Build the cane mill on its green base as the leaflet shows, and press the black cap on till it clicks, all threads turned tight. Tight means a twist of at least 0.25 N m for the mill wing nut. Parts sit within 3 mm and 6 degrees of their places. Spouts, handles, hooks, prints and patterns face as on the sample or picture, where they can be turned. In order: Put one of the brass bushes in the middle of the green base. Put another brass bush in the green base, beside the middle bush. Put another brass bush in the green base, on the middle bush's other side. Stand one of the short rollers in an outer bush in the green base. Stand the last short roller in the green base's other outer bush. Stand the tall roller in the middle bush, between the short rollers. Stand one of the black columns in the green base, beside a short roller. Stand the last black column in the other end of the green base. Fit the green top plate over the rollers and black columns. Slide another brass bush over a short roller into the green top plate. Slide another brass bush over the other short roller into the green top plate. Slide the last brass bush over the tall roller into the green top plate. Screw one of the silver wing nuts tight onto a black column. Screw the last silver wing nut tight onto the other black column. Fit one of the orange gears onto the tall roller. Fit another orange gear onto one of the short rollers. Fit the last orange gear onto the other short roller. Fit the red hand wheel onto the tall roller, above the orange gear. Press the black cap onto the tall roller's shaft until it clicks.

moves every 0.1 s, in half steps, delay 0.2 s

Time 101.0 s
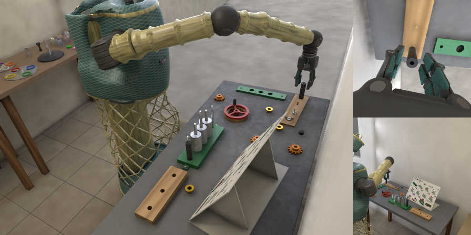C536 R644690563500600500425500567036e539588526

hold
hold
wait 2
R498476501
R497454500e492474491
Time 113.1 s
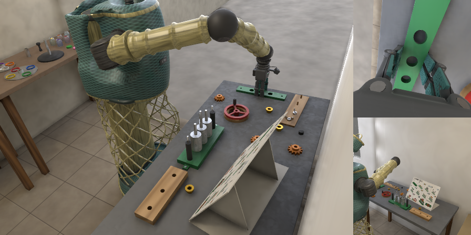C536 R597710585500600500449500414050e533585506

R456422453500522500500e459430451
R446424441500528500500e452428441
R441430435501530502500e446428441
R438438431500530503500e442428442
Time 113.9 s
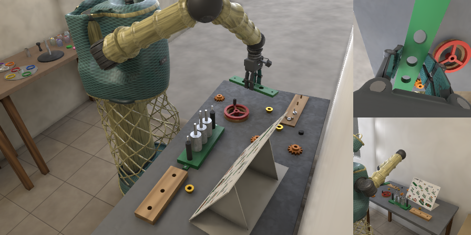C536 R577683563501600500422500438050e512555484

R433452425500534503500e423446447
R433452425500534500500e418448451
R431454425500534500500e414450452
R429456423498534501500e409454453
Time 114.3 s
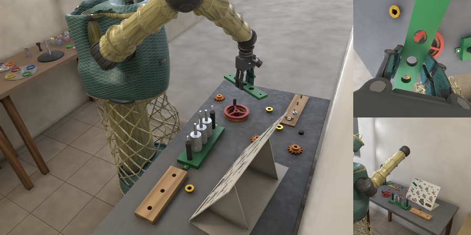C536 R562673547500600501409500459050e495543473

R429458423500534503500
R431460425500536503500
R431462422498536501500
R429464423500536500500e396472459
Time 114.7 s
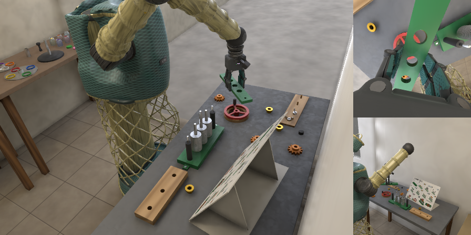C536 R548664531500600501401500483050e475534463

R428466422500534500500e392482454
R428470419500534503500e392484460
R428474419500536503500e390486466
R427478420498538501500e388492471
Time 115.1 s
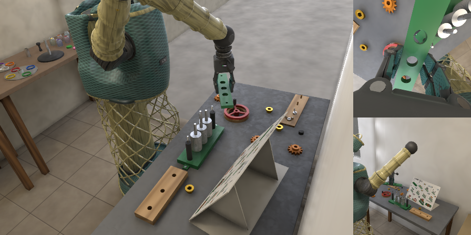C536 R533657514501600501400500509050e452529454

R425482422498538501500
R427494420498536501500
R433508425498534501500e410510476
R450526445498524501500e447516479
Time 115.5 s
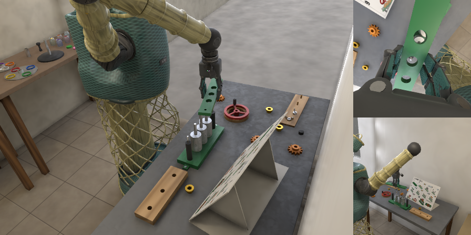C536 R517654497500600501407500536050e428528448

R471536467498514501500
R489524486
hold
hold
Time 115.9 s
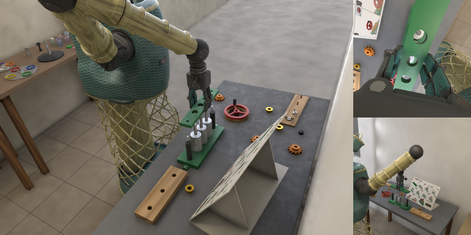C536 R508660487500600501413499550050e421531444

R498498501500502500500
R500498500
R500506500
R501522502
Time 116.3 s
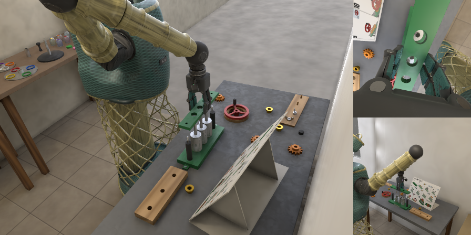C536 R508660487500600501414499551050e421531445

R501538502
R501546502
R500540500e529514494
R498528501e522514495
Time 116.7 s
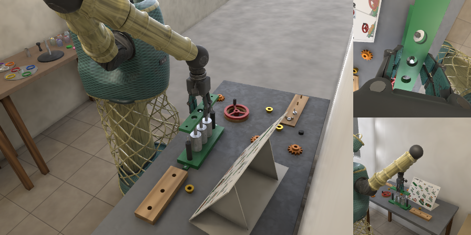C536 R508667487499600501414499551050e427532444

R498518501
R498514501
R501510502
hold
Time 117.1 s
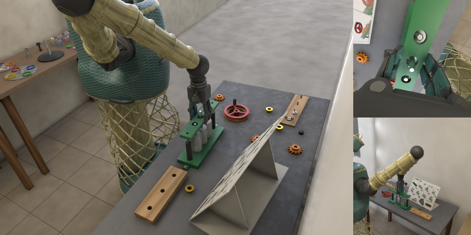C536 R508673487500600501414499551050e431534443

hold
hold
R500508500
R500520500
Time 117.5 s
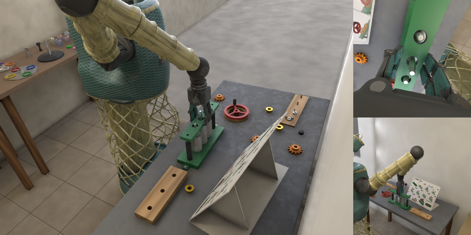C536 R508675487500600501414499551050e432534443

R500526500
R500524503
R500520503e516514494
R500520500
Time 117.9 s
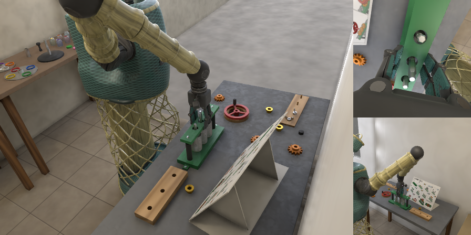C536 R508679487499600500414499551050e437535444

hold
hold
R500508500
R500502500502500499500
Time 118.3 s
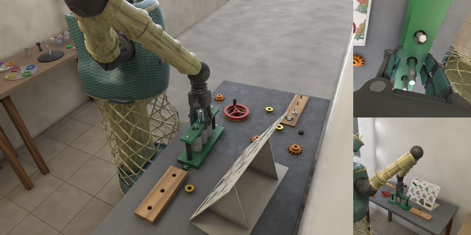C536 R508680487499600499414499551050e438536443

R499500498
R500500500502502499500
R498502501
hold
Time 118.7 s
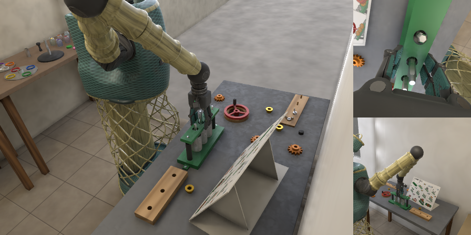C536 R508680487499600499414499551050e437536443

hold
R500498500498500501500
R500498500500500500500
R500500500
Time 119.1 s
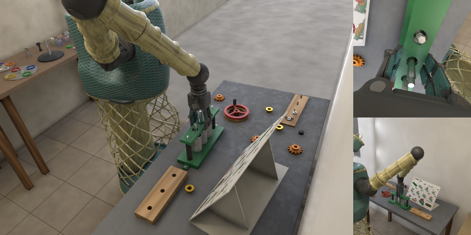C536 R507680487500600501414499551050e437536443

R500498500500500500500
hold
hold
R500500500502500499500
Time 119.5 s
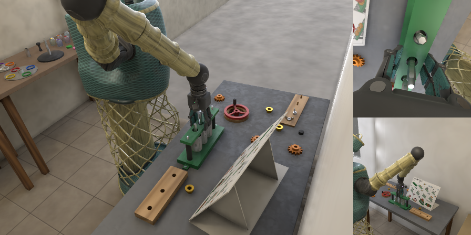C536 R508681487500600501414499551050e436537442

R500504500503500497500
R500504500503500497500
R500502500503500497500
R501502502
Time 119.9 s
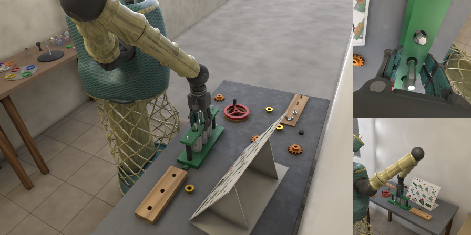C536 R508682487501600503414499551050e435538441

hold
R500502500
hold
hold
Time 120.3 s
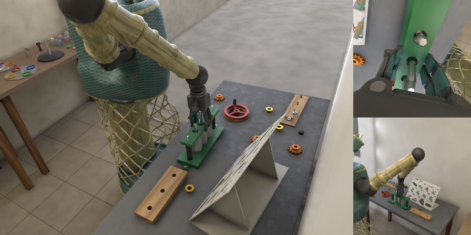C536 R508682487502600504414500551050e434538440

R500500500
R500502500501500502511
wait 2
R500498503
hold
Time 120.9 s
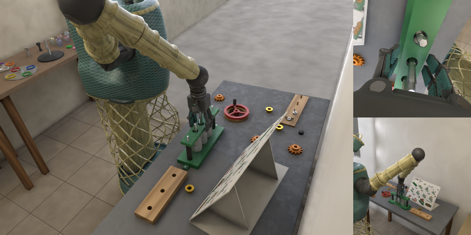C536 R508682487501600504414499551061e435539440

hold
hold
R500476500
R500450500e457488502
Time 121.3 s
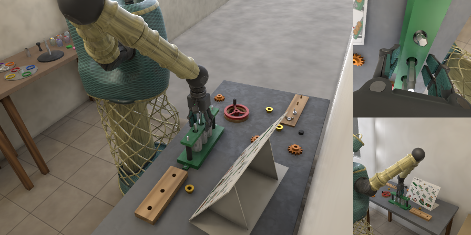C536 R508682487501600504414499551061e434539440

R498428501e441484504
R500420503e440480508
R504416502e442478511
R510420502e456480513
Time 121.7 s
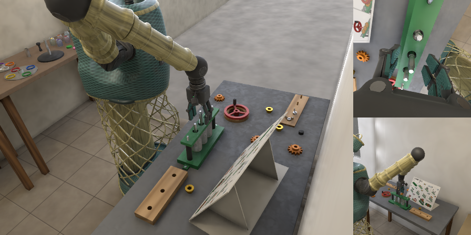C536 R507668487502600504414499551061e423535441

R533436509
R561458514500500500493
R588484519498500501500
R600504521
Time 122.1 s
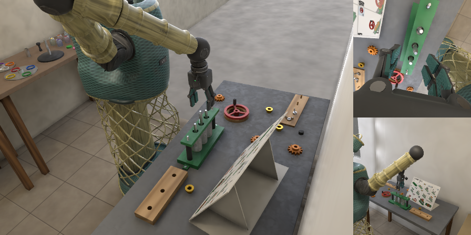C536 R514654488502600504414500551058e422531445

R603516521e612506519
R602524520499500498500e608514518
R599530520499500498500
R599534520
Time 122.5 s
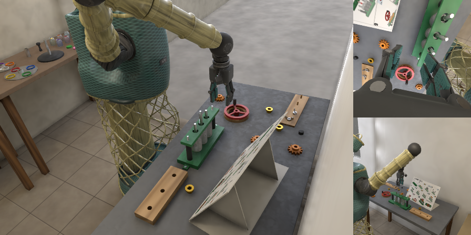C536 R536657493501600503414499551054e445531450

R597538521499500498500
R596540519e600534527
R595544521499500498500e596540525
R593546519499500498500e593544527
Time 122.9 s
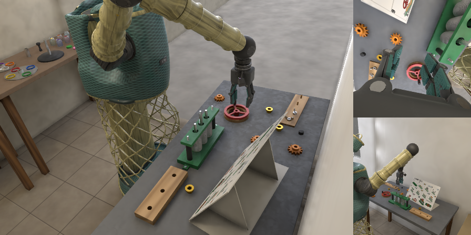C536 R557664497500600502414499551054e467536456

R592550518497500500500e589546530
R591552519
R588556519
R585560515
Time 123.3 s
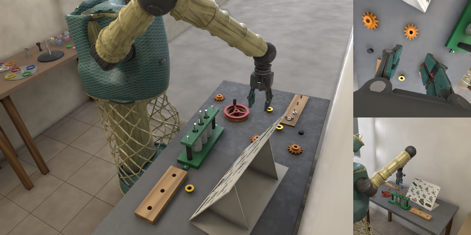C536 R577675501499600501414499551054e487546462

R580566515499500498500
R571568514e568564527
R549562509e551554518
R528552503497500497500e533540512
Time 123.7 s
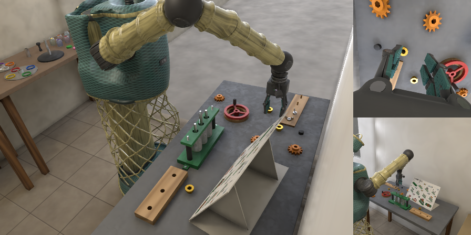C536 R594688505499600501414498551054e503560469

R511530501
hold
hold
hold
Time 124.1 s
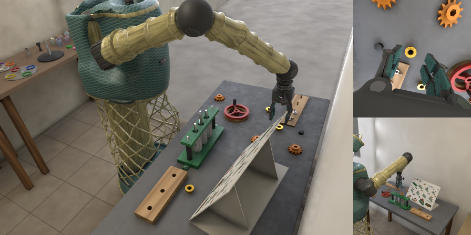C536 R598695505500600500414500551054e508565470

hold
hold
R499500498
hold
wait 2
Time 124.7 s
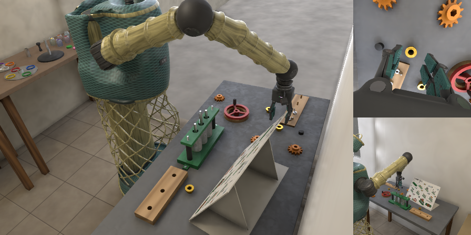C536 R597695505500600500414500551054e508565470

R502516499
R503532497
R505542496
R506542498
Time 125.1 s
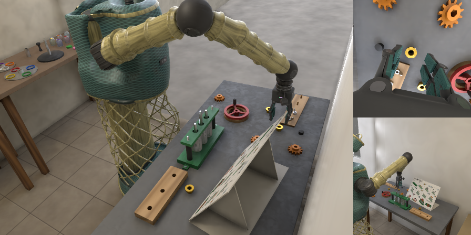C536 R597698505500600500414500551054e509567470

R501536502
R501526502
R500514500
hold
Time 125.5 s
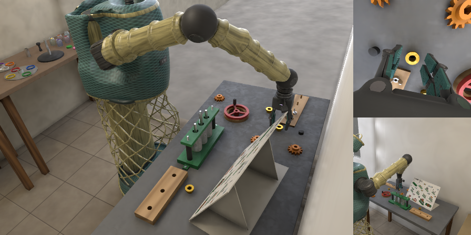C536 R598706504500600500414500551054e512572471

hold
R500498500500500500460
R500498500500500500460
R500500500500500500460
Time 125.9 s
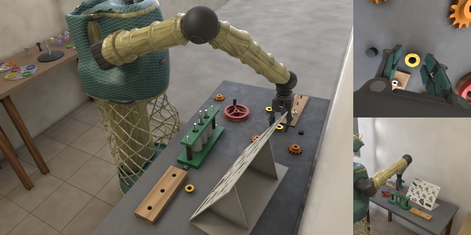C536 R598707504500600500414500551054e512572471

R500500500500500500469
hold
hold
R493476498
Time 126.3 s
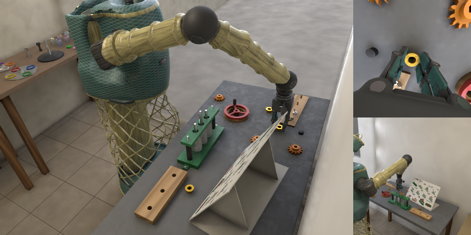C536 R598707504500600500414500551031e512572471

R483450496e474466488
R464428491e457448479
R445422486e443436472
R432420481
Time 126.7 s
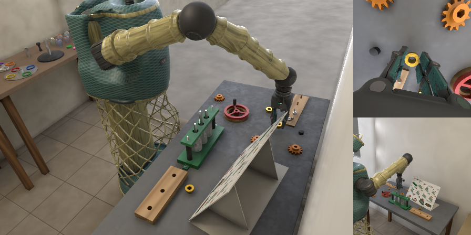C536 R594698503500600500414500551031e507565469

R425424479
R420430478
R417432475e416444468
R414436475e412450466
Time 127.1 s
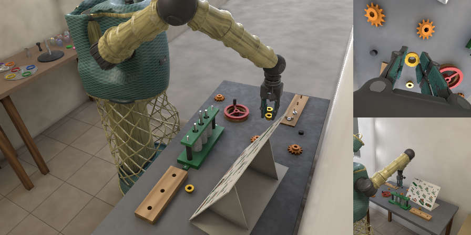C536 R579682499501600500414501551031e491549463

R412440474
R409442474
R409444474
R407446473e401468470
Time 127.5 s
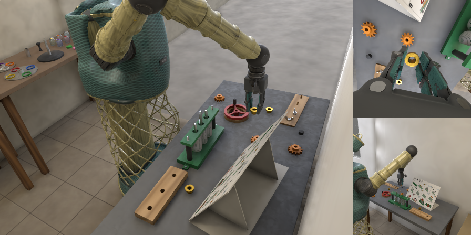C536 R560669493501600500414501551031e471538456

R407450472501500504500
R405454472
R402458472
R400462473e383488477
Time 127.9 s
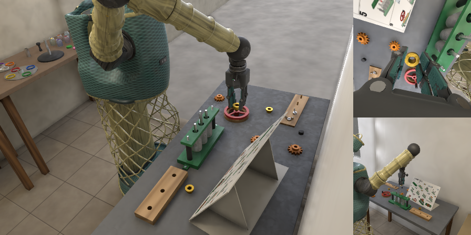C536 R540658487500600501414500551031e448532450

R398470470e382498476
R396482469e382506476
R398496470e387512476
R406520474
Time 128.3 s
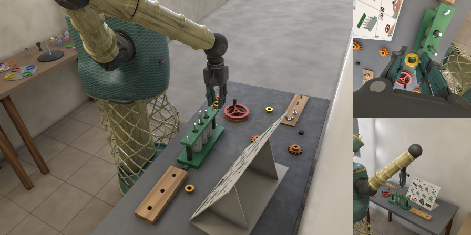C536 R519652481500600501414500551031e422531445

R420544478
R449560485
R475558492e507520484
R493536498
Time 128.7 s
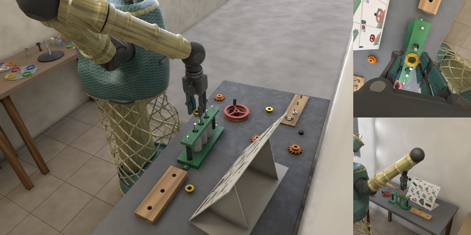C536 R502660476500600501414500551031e409535441

hold
hold
hold
hold
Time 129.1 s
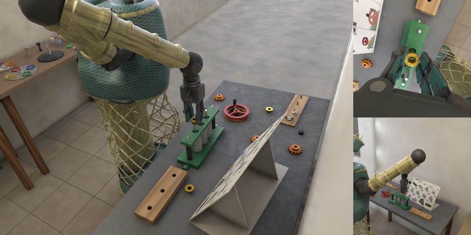C536 R501664476499600501414499551031e410537439

hold
R501500502
hold
hold
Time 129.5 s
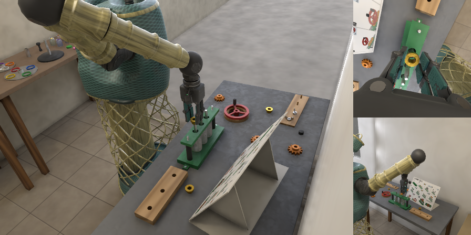C536 R501664476499600501414499551031e410537439

hold
R501508502
R501518504
R503534503
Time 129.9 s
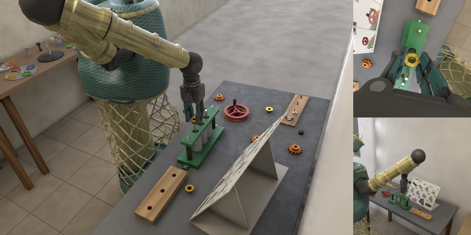C536 R501665476499600501414499551031e411537439

R501544502
R501540502
R500530503e518514490
R500526503e514514491
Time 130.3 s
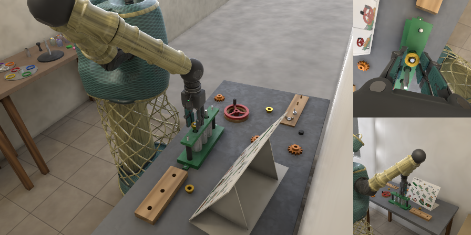C536 R502673476499600501414499551031e418538438

R500524500e513510494
R501514502e510504497
R501510502e506504498
Re504504499
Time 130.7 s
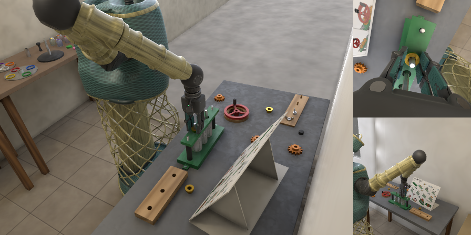C536 R501677476499600500414499551031e420540437

hold
hold
R501516502
R501522502
R501520502
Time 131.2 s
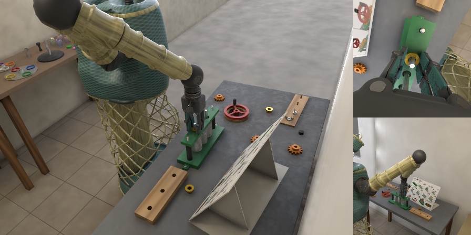C536 R501677476499600500414499551030e420540437

hold
hold
R501508502
R500502500502500499514
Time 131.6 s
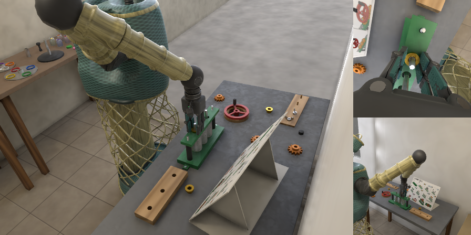C536 R501678476499600500414499551030e421540437

R500500500
hold
hold
R501498502
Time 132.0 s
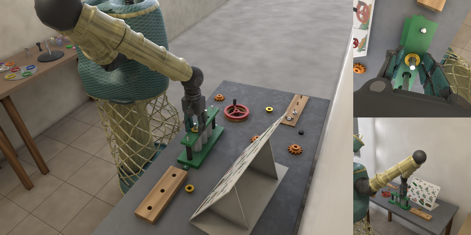C536 R502678476500600501414499550045e420540437

hold
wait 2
R498476501
R500452503
R504426505e456480513
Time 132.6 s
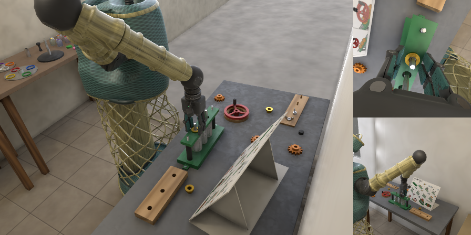C536 R501678476500600501414499551045e419540438

R512414508e460478515
R532418520e492470522
R553432536501500502509e534466529
R575456550e572468531
